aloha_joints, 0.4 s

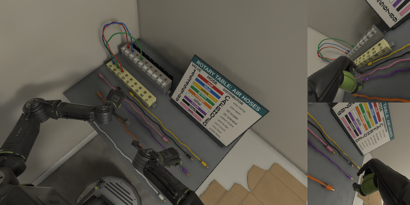R joints 104 33 -115 117 59 -97 94, 455 -200 123, -13 -39 -91, 96 -29 -1, 13, tips 15 27 124, 15 67 125, 7 44 74, -10 40 66, -22 40 60. L joints 66 37 -75 104 21 -92 65, 568 196 106, 16 30 -94, -97 -13 -20, 14, tips 15 -27 124, 15 -67 125, 6 -44 74, -10 -41 66, -22 -39 59. Torso joints 456. Base. Camera 308 -190 1034, 35 23 -91, 57 -82 1
[1.160, 0.642, -1.302, 1.823, 0.367, -1.604, 1.126, 0.14, 0.015, -0.027, 0.124, 0.015, -0.067, 0.125, 0.006, -0.044, 0.074, -0.010, -0.041, 0.066, -0.022, -0.039, 0.059, 1.811, 0.571, -2.006, 2.042, 1.036, -1.695, 1.644, 0.13, 0.015, 0.027, 0.124, 0.015, 0.067, 0.125, 0.007, 0.044, 0.074, -0.010, 0.040, 0.066, -0.022, 0.040, 0.060, 0.456, 0.000, 0.000, 0.000]

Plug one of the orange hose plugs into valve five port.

[1.210, 0.781, -1.402, 1.850, 0.372, -1.519, 0.885, 0.14, 0.015, -0.027, 0.124, 0.015, -0.067, 0.125, 0.006, -0.044, 0.075, -0.010, -0.041, 0.066, -0.021, -0.039, 0.059, 1.754, 0.394, -2.057, 1.974, 1.055, -1.821, 1.660, 0.13, 0.015, 0.027, 0.124, 0.015, 0.068, 0.125, 0.007, 0.044, 0.074, -0.010, 0.040, 0.065, -0.021, 0.040, 0.059, 0.455, 0.000, 0.000, 0.000]
